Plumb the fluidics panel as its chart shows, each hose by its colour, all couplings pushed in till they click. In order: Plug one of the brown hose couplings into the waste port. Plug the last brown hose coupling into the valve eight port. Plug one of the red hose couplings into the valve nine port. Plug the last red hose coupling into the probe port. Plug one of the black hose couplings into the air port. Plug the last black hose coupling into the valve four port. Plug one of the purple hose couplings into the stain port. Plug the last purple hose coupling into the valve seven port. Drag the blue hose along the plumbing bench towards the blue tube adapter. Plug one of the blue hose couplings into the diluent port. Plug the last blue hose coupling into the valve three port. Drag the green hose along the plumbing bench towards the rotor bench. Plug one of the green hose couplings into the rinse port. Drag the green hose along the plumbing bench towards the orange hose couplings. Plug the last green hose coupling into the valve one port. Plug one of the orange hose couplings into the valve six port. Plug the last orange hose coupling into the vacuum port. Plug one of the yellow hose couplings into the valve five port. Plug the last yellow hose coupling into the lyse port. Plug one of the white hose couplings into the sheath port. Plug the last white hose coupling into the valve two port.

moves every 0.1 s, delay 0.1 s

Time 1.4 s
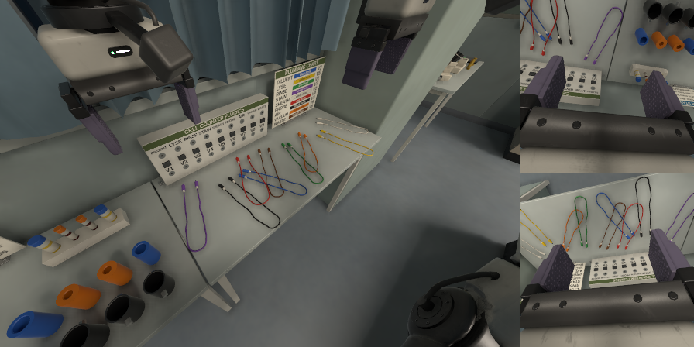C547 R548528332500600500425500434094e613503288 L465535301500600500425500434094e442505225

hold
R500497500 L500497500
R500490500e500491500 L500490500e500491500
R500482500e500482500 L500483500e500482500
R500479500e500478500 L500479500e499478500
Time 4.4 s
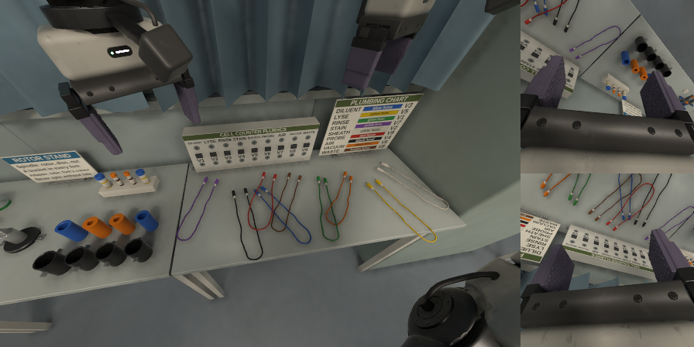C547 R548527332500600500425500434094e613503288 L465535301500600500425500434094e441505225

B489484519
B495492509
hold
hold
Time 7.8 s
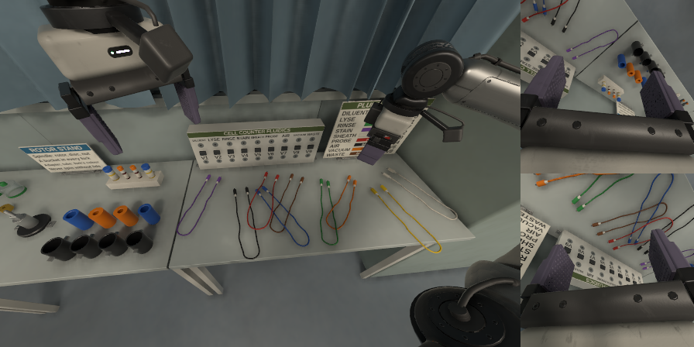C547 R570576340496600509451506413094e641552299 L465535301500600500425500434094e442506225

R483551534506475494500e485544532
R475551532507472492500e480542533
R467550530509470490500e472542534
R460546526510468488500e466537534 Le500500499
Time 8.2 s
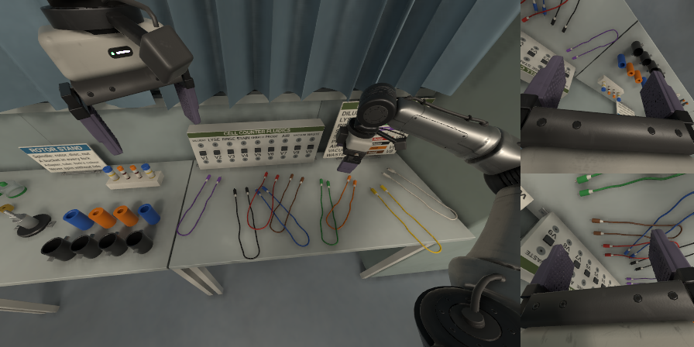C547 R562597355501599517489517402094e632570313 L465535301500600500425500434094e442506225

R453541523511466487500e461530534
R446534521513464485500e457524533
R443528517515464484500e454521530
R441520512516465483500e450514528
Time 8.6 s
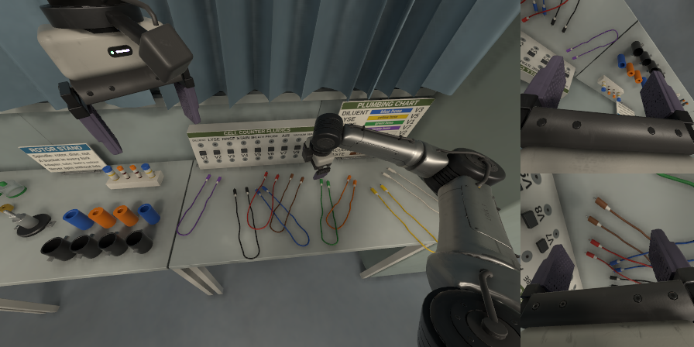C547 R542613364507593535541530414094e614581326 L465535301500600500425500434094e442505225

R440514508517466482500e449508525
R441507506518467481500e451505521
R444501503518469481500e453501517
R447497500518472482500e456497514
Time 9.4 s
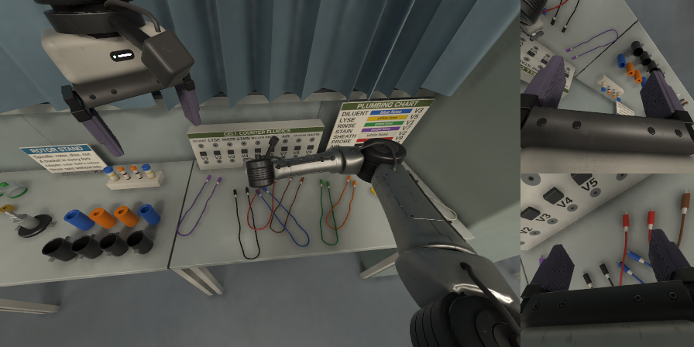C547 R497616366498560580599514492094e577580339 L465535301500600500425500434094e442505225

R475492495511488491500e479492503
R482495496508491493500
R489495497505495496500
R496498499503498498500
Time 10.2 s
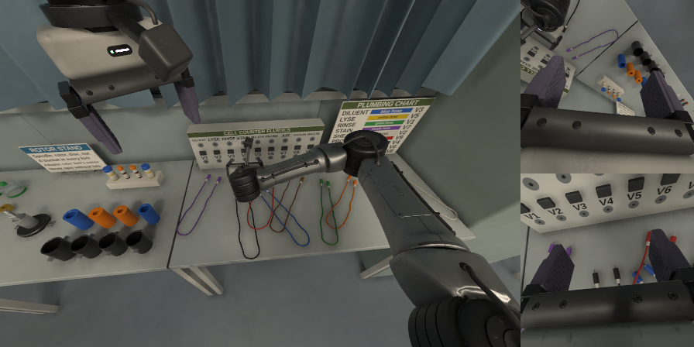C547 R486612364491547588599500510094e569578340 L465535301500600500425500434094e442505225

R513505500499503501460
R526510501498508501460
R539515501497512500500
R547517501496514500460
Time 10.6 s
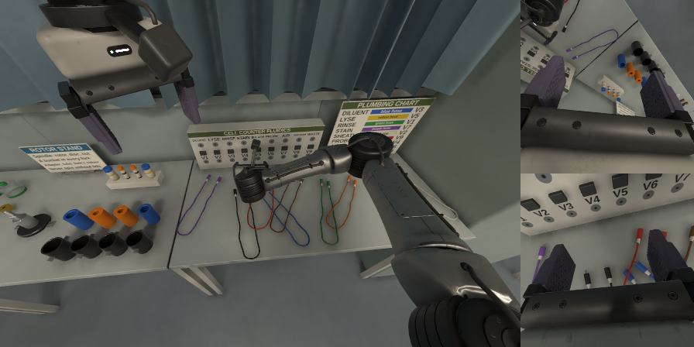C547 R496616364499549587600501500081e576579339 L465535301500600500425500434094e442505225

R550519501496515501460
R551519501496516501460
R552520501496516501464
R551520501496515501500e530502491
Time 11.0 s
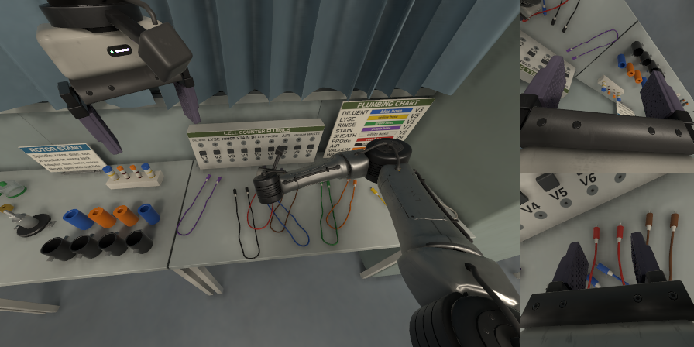C547 R518624365518554582597501478045e589583337 L465535301500600500425500434094e442505225

R550519501496515500500e528499491
R547518500496515500500
R538515500497512500500
R527510500498508500500
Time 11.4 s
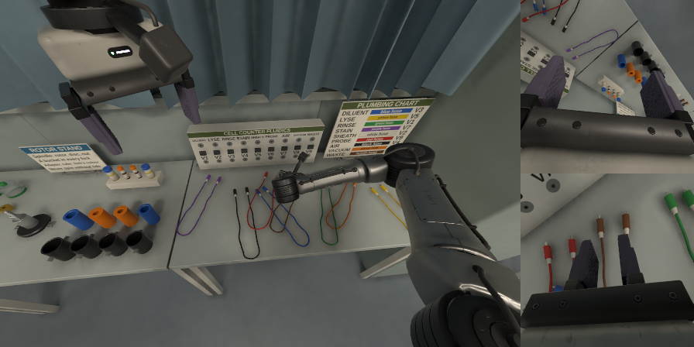C547 R538632365534559574591500458027e601583333 L465535301500600500425500434094e442505225

R514505500499504500500
hold
hold
hold
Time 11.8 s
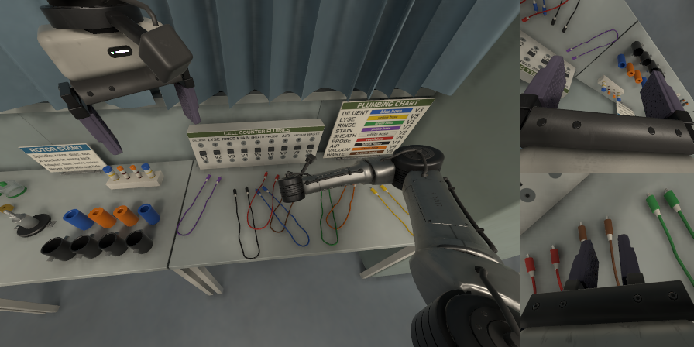C547 R541633365536559572589500455027e603583332 L465535301500600500425500434094e442505225

hold
hold
R504506508502500499500
R508513515504500498500
R511518521506500498500
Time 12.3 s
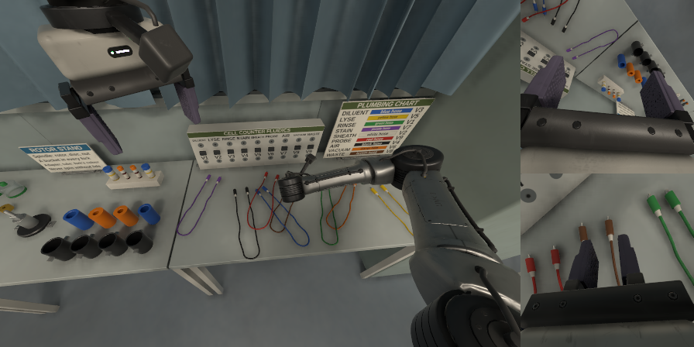C547 R542635367537557573589500455027e603584332 L465535301500600500425500434094e442505225

R512520522506500497500
R509518518504500498500
R506516512503500499500
R504514508
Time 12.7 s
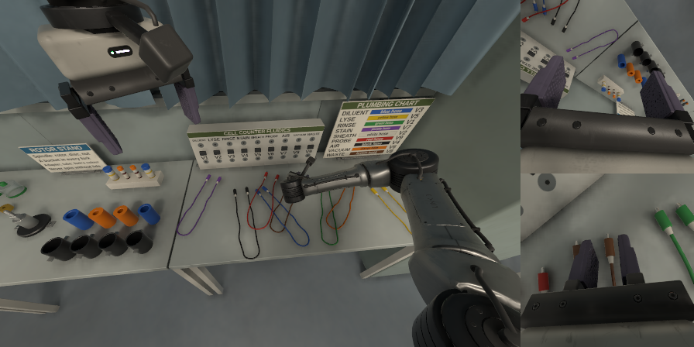C547 R546643376539551577589500455027e603587331 L465535301500600500425500434094e442505225

R503513505
R502508503
hold
hold
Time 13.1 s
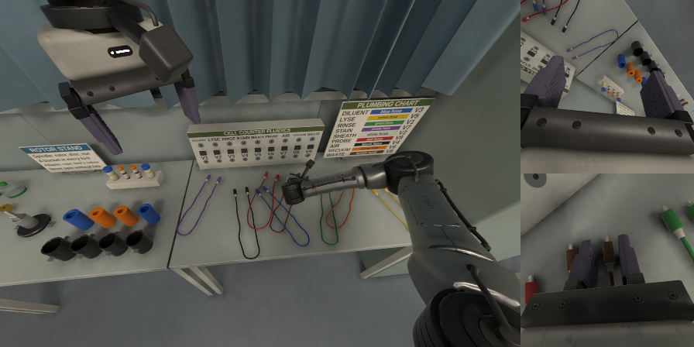C547 R547647377539550577589501455027e602588331 L465535301500600500425500434094e442505225

R501501501500500500472
hold
hold
hold
hold
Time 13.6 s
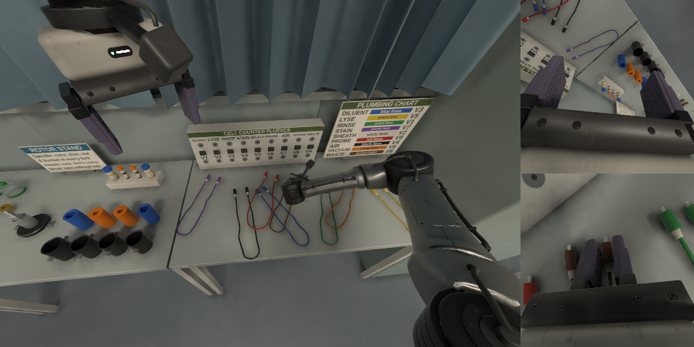C547 R548647377539550577589500455013e602588331 L465535301500600500425500434094e442505225

hold
R499494500
R499482499500499500500
R502470503500495500500
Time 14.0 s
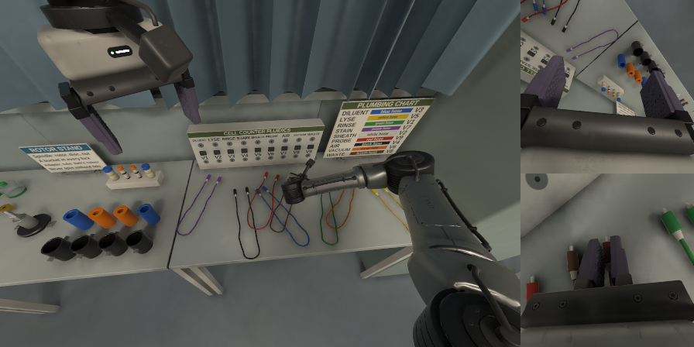C547 R547644377539550578589500455011e603587331 L465535301500600500425500434094e442505225

R507465510500488500500
R512465516500484500500
R514467519500482500500
R513469519501481500500
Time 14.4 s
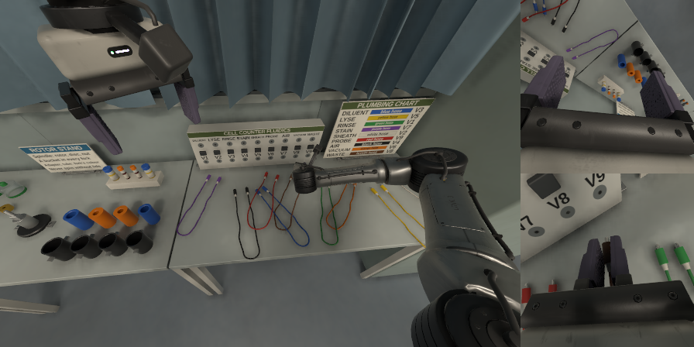C547 R551629383522550584597500475011e616579325 L465535301500600500425500434094e442505225

R512469519501481500500
R512470520500482500500
R513471521500483500500
R510476522501486500500
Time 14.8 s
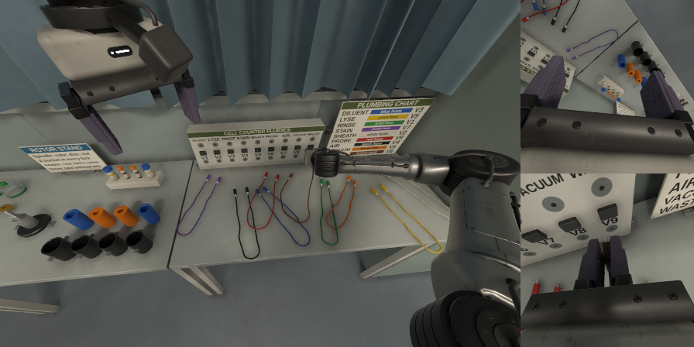C547 R556616392499550587600500501011e628575316 L465535301500600500425500434094e442505225

R505486522501491500500
R500494517500495501500
R499498508
R500499502500500500500
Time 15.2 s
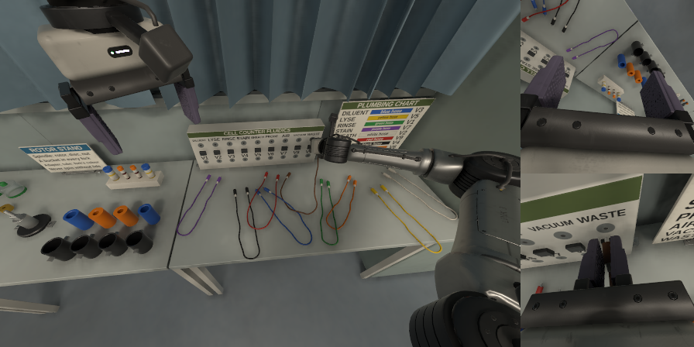C547 R558612399490549586599501511011e630574315 L465535301500600500425500434094e442505225

hold
hold
hold
hold
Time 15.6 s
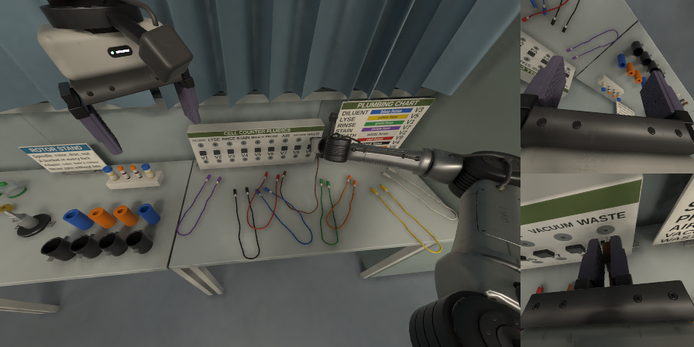C547 R558612399491549587599500510011e629574315 L465535301500600500425500434094e442505225

hold
hold
hold
hold
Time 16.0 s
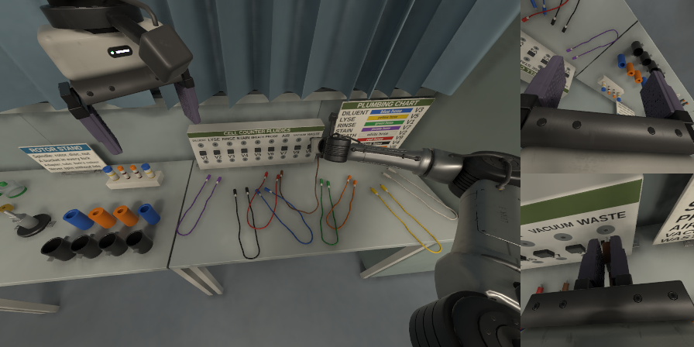C547 R558612399491549587599500510011e629574315 L465535301500600500425500434094e442505225

hold
R499500504
R499500508500500499500
R499499509
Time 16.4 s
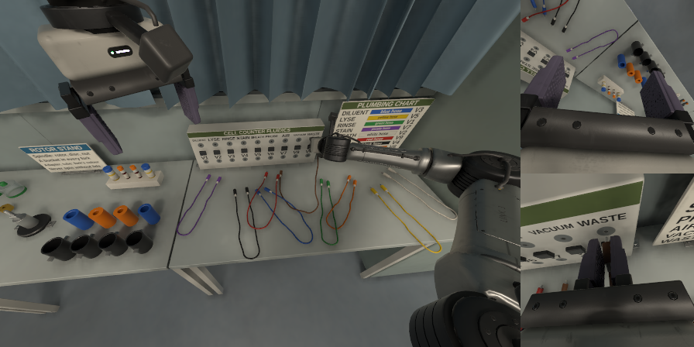C547 R557612400491549587599500510011e628574316 L465535301500600500425500434094e442505225

R499498509
R499497510501500500500
R499496515503500501500
R498494520
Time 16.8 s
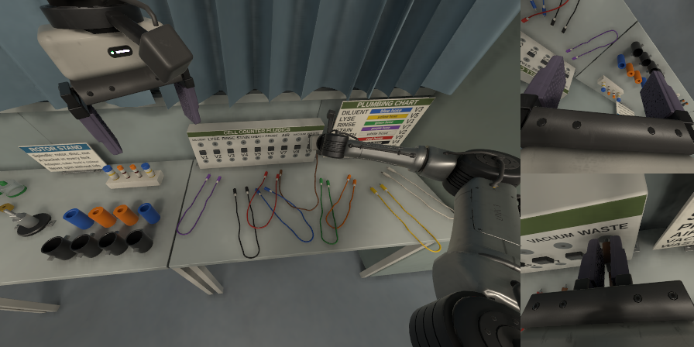C548 R557612403491550586599500510011e627574318 L465535301500600500425500434094e442505226

R498493524504500500500
R498493523
R499494517504500501500
R500496508502500501500
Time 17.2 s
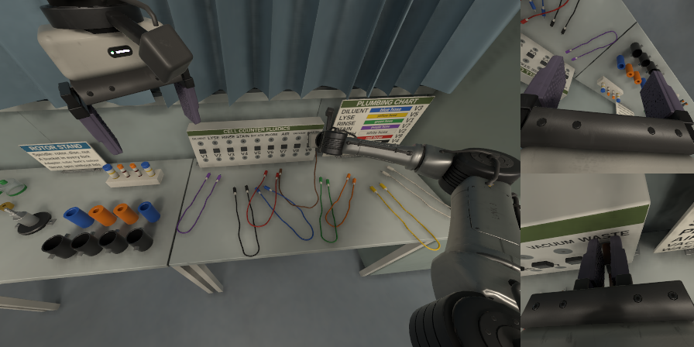C548 R557612405491550586599499510011e626574319 L465535301500600500425500434094e442505226

R500499500501500501500
R500500499
hold
R499500498500500500500
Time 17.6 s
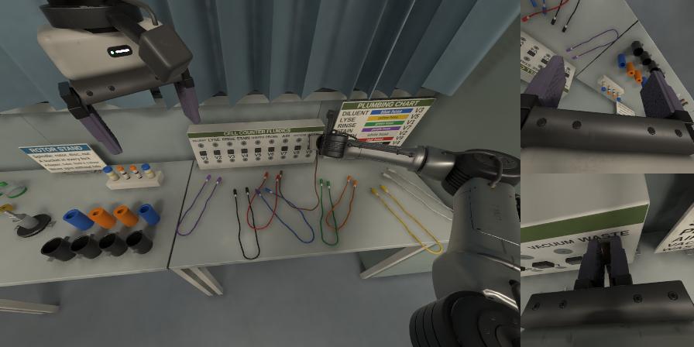C547 R557612404491549586599500510011e627575318 L465535301500600500425500434094e442505225

hold
hold
R500500498500500500515
hold
hold
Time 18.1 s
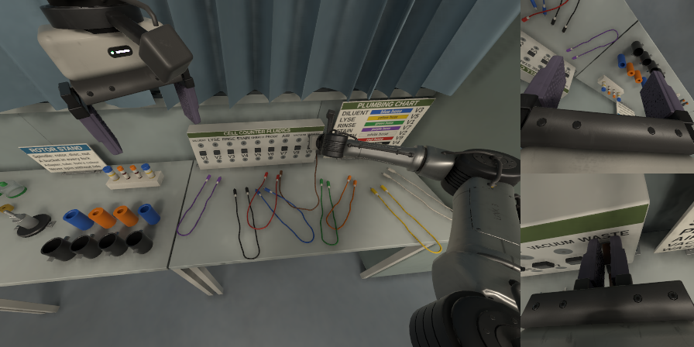C547 R557612404491549586600500510011e627575318 L465535301500600500425500434094e442505225

hold
hold
hold
R500499499
R501492489
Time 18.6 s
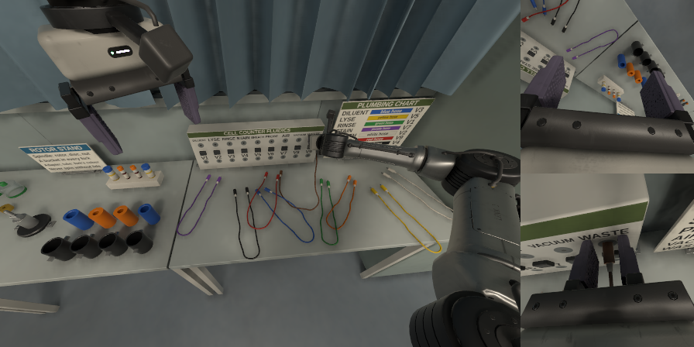C547 R557612404491550586600500510026e627575317 L465535301500600500425500434094e442505225

R500486477
R493490469500502500500
R482500467500504500500
R469515472500506500500
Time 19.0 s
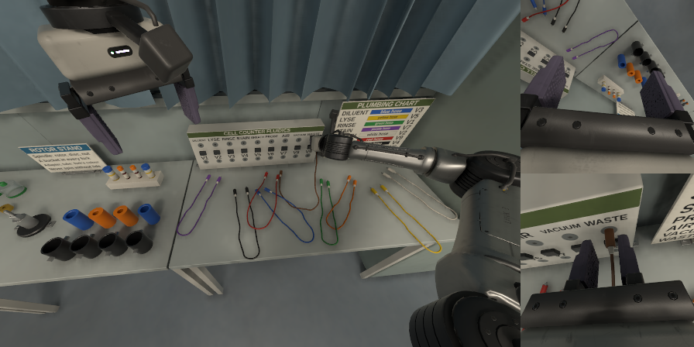C547 R555608393493549587600500508026e629574316 L465535301500600500425500434094e442505225

R461527478500508500500e468506528
R457532481500509500500
R457531482500509500500
R459534481499509500500
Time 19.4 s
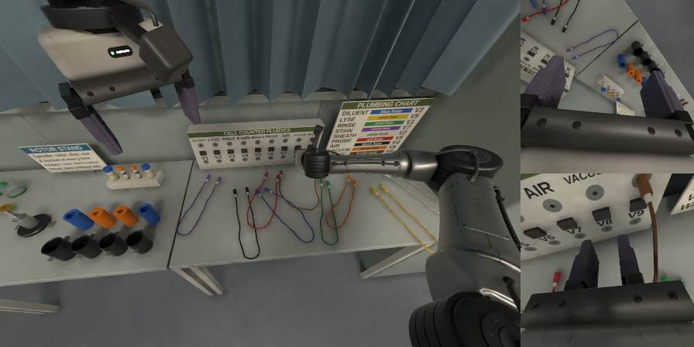C547 R539619384503549587600500497026e613578327 L465535301500600500425500434094e442505225

R461531482500508500500
R467525485500506500500
R476518489499505500500
R488510494
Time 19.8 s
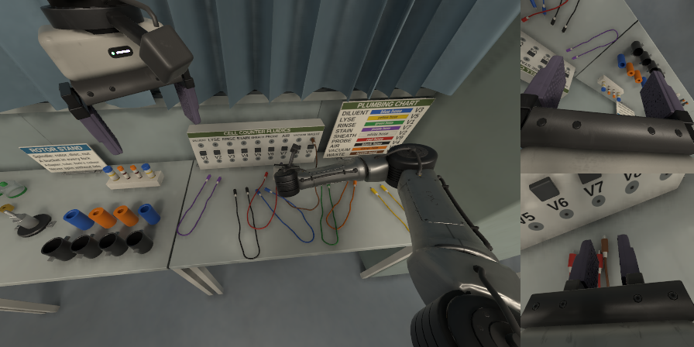C547 R524631376512550586599500486026e595585335 L465535301500600500425500434094e442505225

R497503498
hold
hold
R502506512500500500493
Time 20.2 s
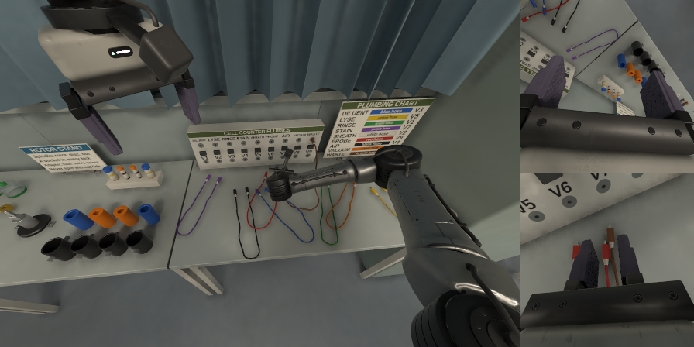C547 R522633375514550585599500484026e594585335 L465535301500600500425500434094e442505225

R504512524e497499501
R506517531
R506519531
R505521525
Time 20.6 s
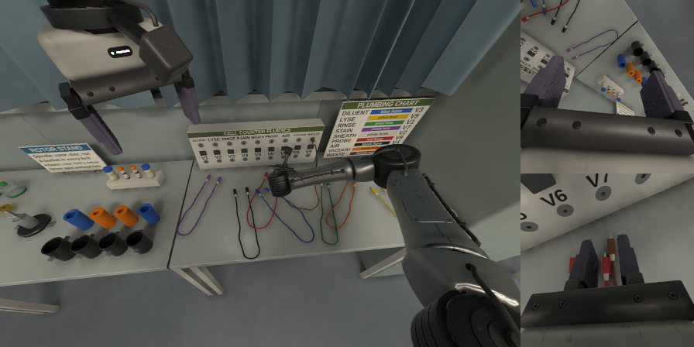C547 R524638386514550585599500484020e593586335 L465535301500600500425500434094e442505225

R503519518
R502515510
R503511505
R509506501
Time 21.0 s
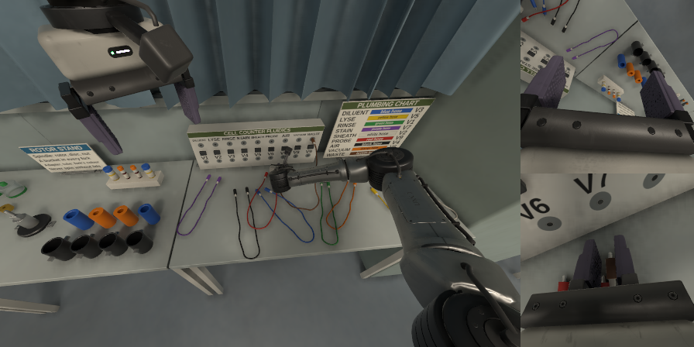C547 R525646392514550585599500484019e591589335 L465535301500600500425500434094e442505225

R514502498
R514500494
R510500491
R504501487500502500500
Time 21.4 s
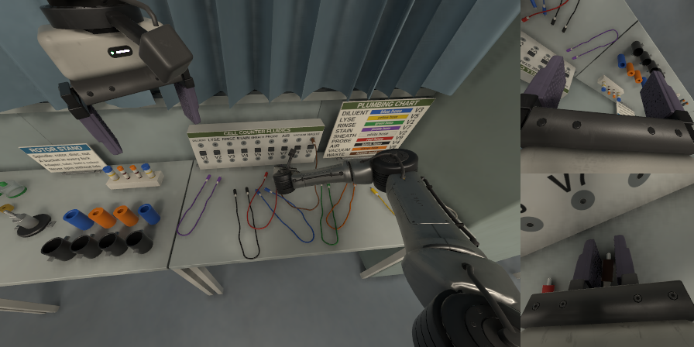C547 R530647391514550585599500484019e596588334 L465535301500600500425500434094e442505225

R499502485500504500500
R498501490
R499501496
hold
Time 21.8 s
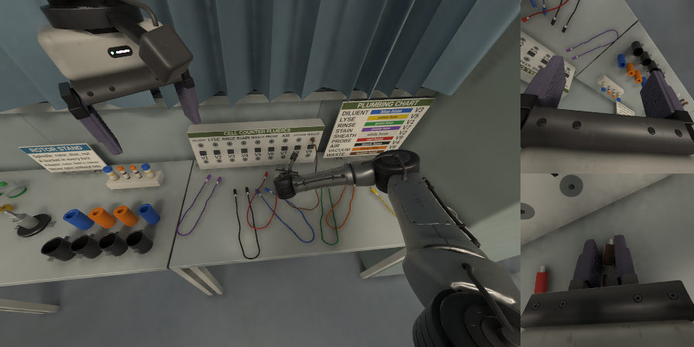C547 R530647386517550585598500481019e595589334 L465535301500600500425500434094e442505225

hold
R500501500500500500480
hold
hold
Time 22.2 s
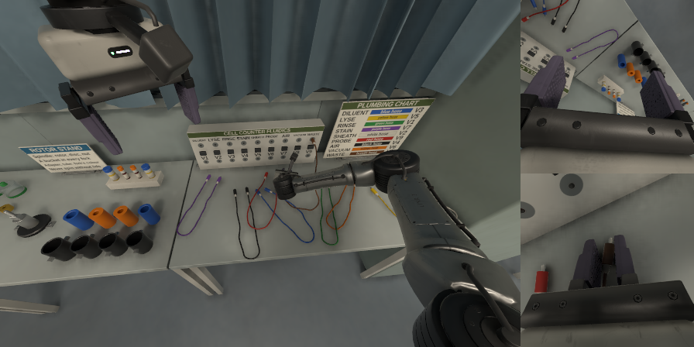C547 R530647386517550585598500481019e595589334 L465535301500600500425500434094e442505225

hold
hold
hold
hold
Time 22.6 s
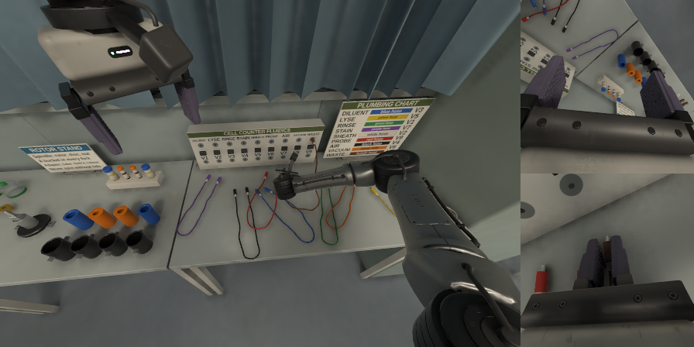C547 R530647386517550585598500481012e595589334 L465535301500600500425500434094e442505225

hold
R501494499
R502481498500499500500
R508475502500494500500
R518479509500488500500
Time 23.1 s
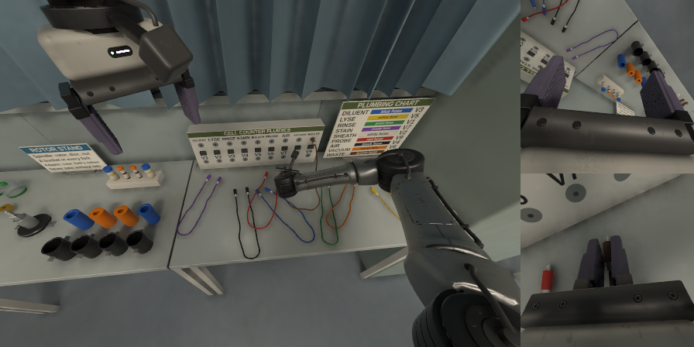C547 R532641386514550586599500484012e600586333 L465535301500600500425500434094e442505225

R526486514501484500500
R527491516501483500500
R520495518501485500500
R511497521500491500500
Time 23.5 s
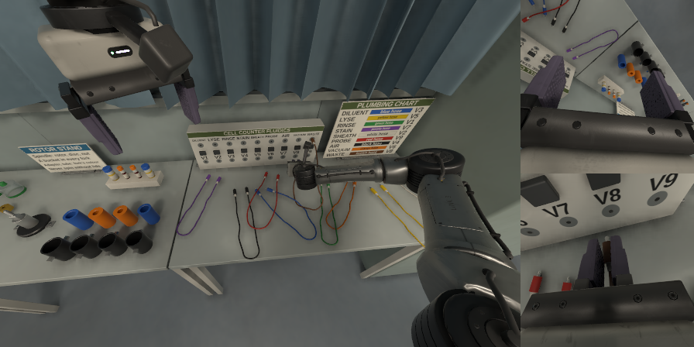C547 R542637393494549587600500507012e614581326 L465535301500600500425500434094e442505225

R503498518500496500500
R500499509
hold
hold
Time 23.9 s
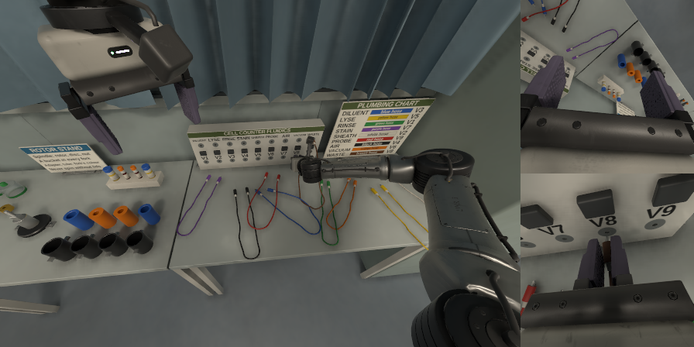C547 R542636398491549587599500511012e615581326 L465535301500600500425500434094e442505225

hold
hold
R500499503
R500499506
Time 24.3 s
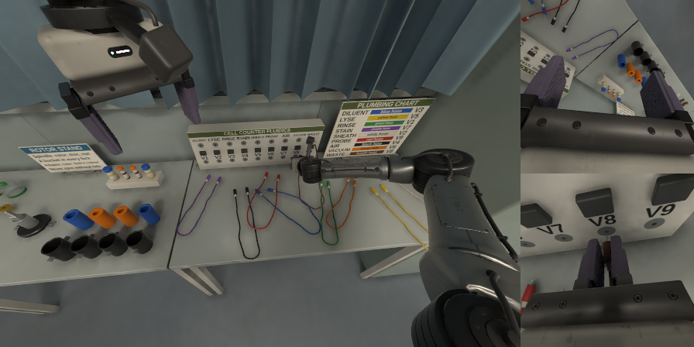C547 R543636398491549587599500511012e615581326 L465535301500600500425500434094e442505225

R499499508
R499499509501500501500
R499498511
R499496515502500500500
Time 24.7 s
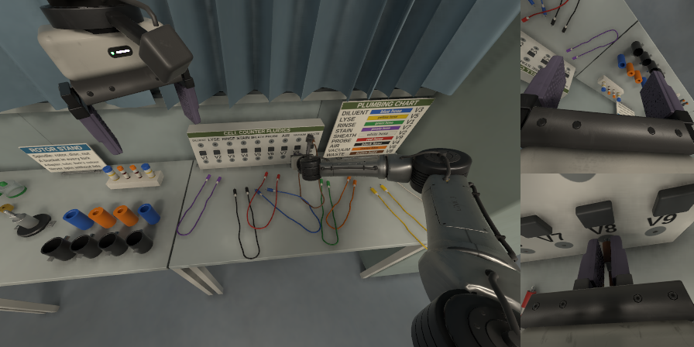C548 R542636401490549587599500511012e613581327 L465535301500600500425500434094e442505225

R498495520503501500500
R498493524504501501500
R499492521
R499493519
